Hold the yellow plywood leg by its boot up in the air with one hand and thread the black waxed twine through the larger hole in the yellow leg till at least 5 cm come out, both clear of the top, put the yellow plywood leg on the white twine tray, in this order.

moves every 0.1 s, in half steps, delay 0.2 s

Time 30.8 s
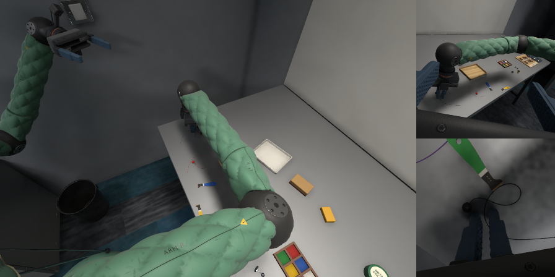C551 R479666398500600500496500400004e526605280 L407576403590514459461489409110e284655373

hold
hold
hold
hold
hold
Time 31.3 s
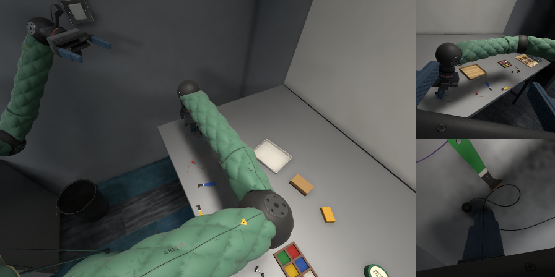C551 R479666398500600500496500400000e526605280 L407576403590514459461489409110e284655373

R500488498
R500472500e500484512
R502440502502496498500e504472512
R502414504504490496500 L500496496
R504396506508480492500 L506502486502502500500
R504394506510474490500 L518510472504506502492
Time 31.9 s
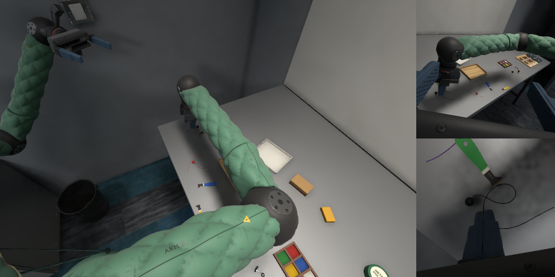C551 R480655399501600502499502400000e528600281 L407576403590514459461489409110e284655373

R506390504512470488500 L537522454508512506500
R508388500514468488500 L553534437512516508486
R516400492514466488500 L563540425514518508500
R524416484514466488500 L565540421514520508494e554506501
R538438474514466486500 L565544421514520508500e558504501
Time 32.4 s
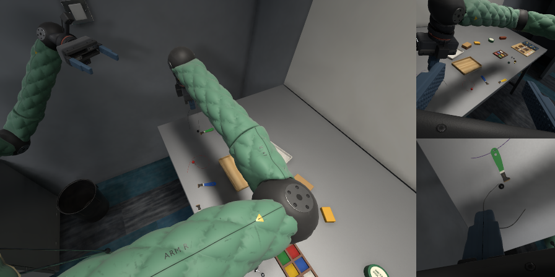C551 R482628399509598515527512405000e532587278 L418583390584522451451494413096e290656373

R548464467512468488500 L563546423514520508494e556502501
R560482459512468488500 L561548423514520510500e556500501
R569492455514468488500 L559548427514520510494e556500499
R577496447514468488500 L559552427514520508500
R583496443514466488500 L559554425512520508494
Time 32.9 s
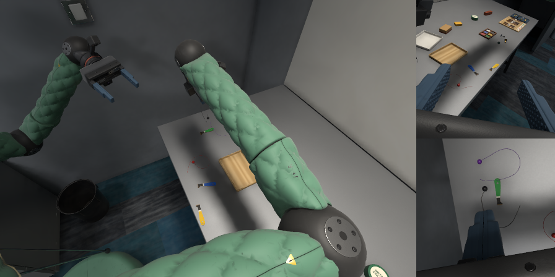C551 R496619391513594531556518419000e540581259 L436596370572536440436500423078e304656373

R583496443514466488500e519490396 L555554429512518508500
R581494445514468486500e515486396 L555554431514518508495
R581492445514468486500 L555554433514518508500
R581496443514468488500 L555556433512518508494
R583496443514468488500 L555560431512518508500
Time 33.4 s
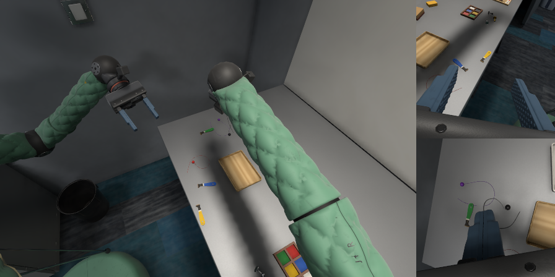C551 R522619374512587548582519446000e546578228 L454613349555549433422503438061e318656372

R585496441514466488500 L555562431514518508495e566498485
R585494441514466488500 L555562433514518508500e568498483
R581496443514468488500 L553560435512516508494e566496483
R579494445514468486500 L553562437512516508500e566494483
R575494447514466486500 L553564437514518506495e568492479
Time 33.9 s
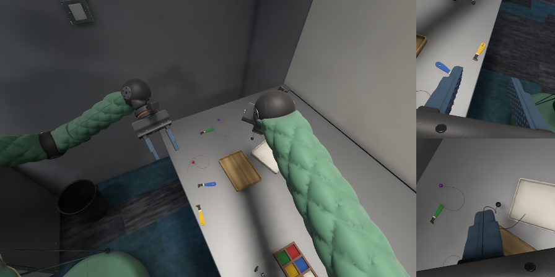C551 R542619361505580560595515473000e545574201 L468629333541560431413502450050e334656368

R565494453514468488500 L551564439512518506500e568492477
R556494459514468488500 L551564439512516508496e568490477
R544496465514468488500 L547560445512514506500e564490477
R534494472514470488500 L539548452510512504500e556490477
R520494482510478490500 L524534466506508504500
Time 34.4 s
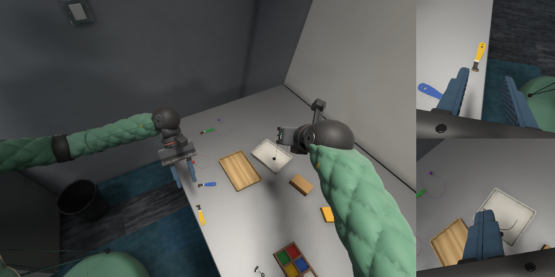C551 R560618349494571570600505504000e541570186 L483647316526569433406501465041e351654363

R510496490506486494500 L514518480504506502500
R500496496 L504506492
L500498496502500500500
hold
hold
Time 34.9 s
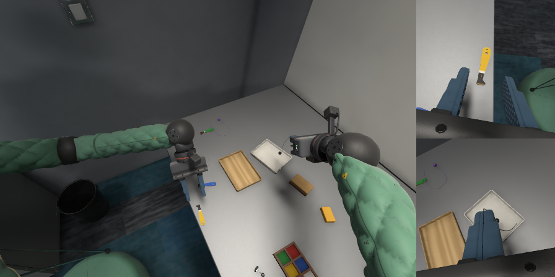C551 R564618346488568573599500515000e541569183 L487652312521572434405500469041e356653361

hold
R498496500
R496496500500498498500 L496496500
R496496502 L494494500
hold
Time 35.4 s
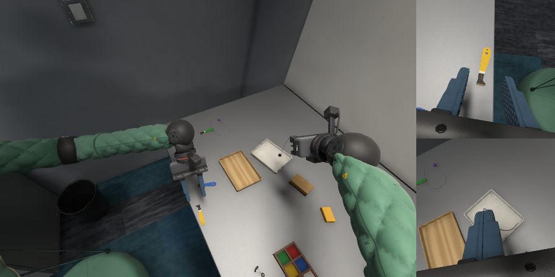C551 R564618346488568573599500516000e541569183 L487652311521572434405500469041e356653361

hold
hold
hold
hold
R496496500
